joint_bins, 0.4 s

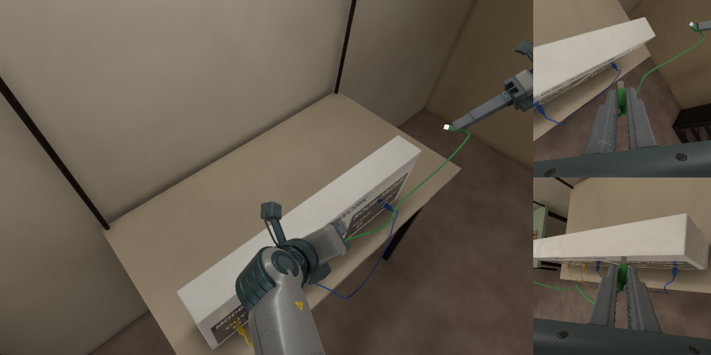R joints 98 61 -89 95 -69 54 44, 712 -293 421, 43 57 -70, -7 -75 -65, 12. L joints 113 44 -122 78 -17 53 -18, 723 178 425, 12 -80 -59, -43 -57 70, 12. Torso joints 825. Base. Camera 571 496 997, 47 -42 -78, -67 -74 0

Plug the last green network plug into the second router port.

128 128 128 127 128 128 128 0 128 128 128 127 128 128 128 0 128 94 122 128
